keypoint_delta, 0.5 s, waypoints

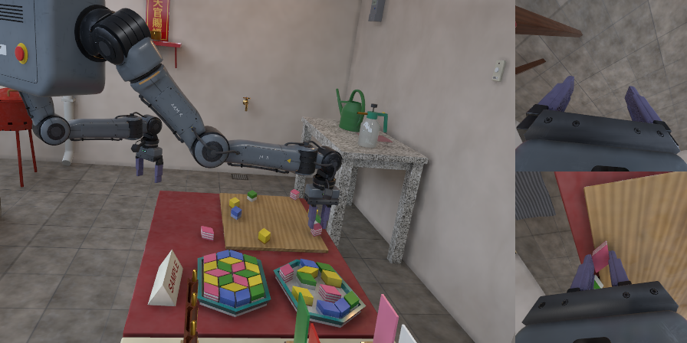R 243 536 1239, 0 100 0, -98 0 -18, 29. L -374 577 1644, 0 100 0, -83 0 56, 94. Base. Camera 1340, 3 30 95, 99 -11 0

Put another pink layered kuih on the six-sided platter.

R495474476496501495504501503 B500500500
